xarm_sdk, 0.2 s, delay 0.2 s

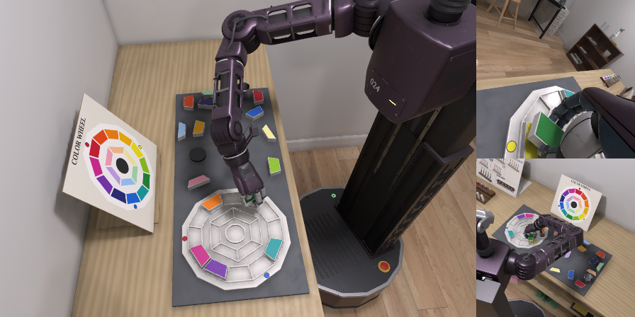R 438 -22 68, 0 0 -100, -15 99 0, 27, tips 12 19 104, 20 59 105, 5 59 105, -8 35 47, -18 35 42. Base. Camera 661 407 893, -23 -54 -81, -91 41 -2
arm.set_servo_cartesian([438.1, -21.7, 68.2, -179.8, -0.3, -171.1])
arm.set_gripper_position(285)
arm.move_thumb(12.3, 19.2, 104.2)
arm.move_index(19.5, 58.8, 105.0)
arm.move_middle(4.8, 58.8, 105.1)
arm.move_ring(-8.3, 35.4, 47.4)
arm.move_little(-18.4, 35.3, 42.4)
base.move(0.0, 0.0, 0.0)

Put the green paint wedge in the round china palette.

arm.set_servo_cartesian([425.9, 42.1, 68.0, -180.2, 0.0, -130.8])
arm.set_gripper_position(132)
arm.move_thumb(13.0, 31.9, 101.1)
arm.move_index(18.9, 52.0, 103.4)
arm.move_middle(4.7, 52.0, 102.9)
arm.move_ring(-8.5, 34.7, 48.2)
arm.move_little(-18.2, 35.3, 42.2)
base.move(0.1, 0.1, 0.0)
